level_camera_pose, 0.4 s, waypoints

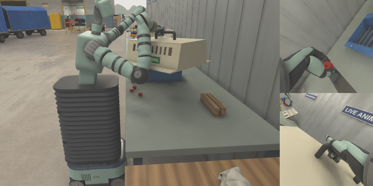R 126 145 1237, 26 88 40, 73 -45 52, 0, tips 54 81 67, 19 32 51, 4 36 45. L 104 146 1976, 0 100 0, -99 0 12, 21, tips 14 -21 104, 18 -54 105, 4 -55 105. Base. Camera 507, -1 37 93, 100 2 0
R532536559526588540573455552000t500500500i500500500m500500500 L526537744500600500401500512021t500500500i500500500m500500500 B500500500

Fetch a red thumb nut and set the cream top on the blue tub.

R528534584516588544558456568000i500503499m500501499 L526537744500600500401500512006t501487497i499507498m500505498
